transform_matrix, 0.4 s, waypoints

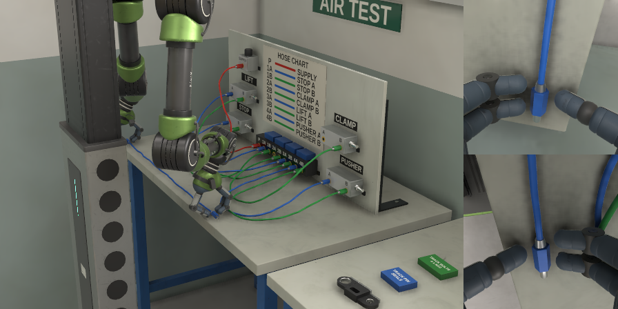R 219 -73 853, 14 -8 -99, 99 0 14, 24, tips 0 -21 129, 12 20 130, -12 20 130. L 221 686 854, 14 8 -99, -99 0 -14, 24, tips 0 21 129, 12 -20 131, -12 -20 130. Base. Camera -635 -1806 1776, 44 83 -35, 88 -47 -1
right matrix: 0.012 0.991 0.136 0.219 0.997 -0.001 -0.080 -0.073 -0.079 0.136 -0.988 0.853; gripper: 0.024; thumb: 0.000 -0.021 0.129; index: 0.012 0.020 0.130; middle: -0.012 0.020 0.130
left matrix: 0.012 -0.990 0.141 0.221 -0.997 0.000 0.082 0.686 -0.081 -0.142 -0.987 0.854; gripper: 0.024; thumb: 0.000 0.021 0.129; index: 0.012 -0.020 0.131; middle: -0.012 -0.020 0.130
base: 0.000 0.000 0.000

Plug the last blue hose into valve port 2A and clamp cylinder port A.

right matrix: 0.012 0.990 0.137 0.219 0.997 -0.001 -0.080 -0.073 -0.079 0.138 -0.987 0.850; gripper: 0.020; thumb: 0.000 -0.018 0.130; index: 0.012 0.016 0.130; middle: -0.012 0.016 0.130
left matrix: 0.011 -0.990 0.141 0.220 -0.997 0.000 0.082 0.686 -0.081 -0.142 -0.987 0.852; gripper: 0.020; thumb: 0.000 0.017 0.130; index: 0.012 -0.016 0.131; middle: -0.012 -0.016 0.130
